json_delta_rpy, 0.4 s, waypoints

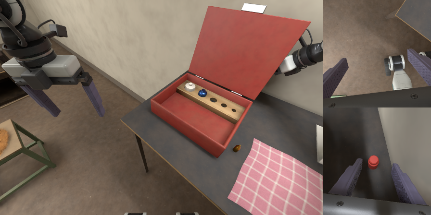R 667 -428 92, 54 33 -78, 52 -86 0, 63. L 400 251 149, 0 0 -100, 0 -100 0, 128. Head 0 48. Camera 149 0 444, 67 0 -74, 0 -100 0

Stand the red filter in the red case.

{"right": {"position": {"x": 28.5, "y": 23.1, "z": 2.2}, "rotation": {"roll": 0.6, "pitch": -1.3, "yaw": 1.9}}, "left": {"position": {"x": -0.1, "y": 0.0, "z": -0.1}, "rotation": {"roll": 0.0, "pitch": 0.0, "yaw": 0.1}}}
